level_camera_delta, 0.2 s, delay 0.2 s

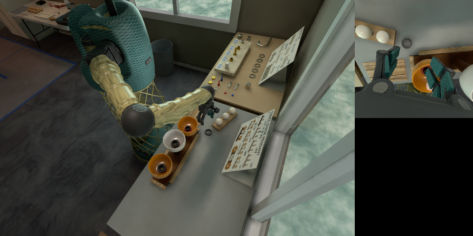R 94 930 686, 0 100 -1, -79 -1 -61, 74. Base. Camera 1144, -8 80 60, 100 10 0

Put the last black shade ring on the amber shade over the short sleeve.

R529605518500491499500 B500500500
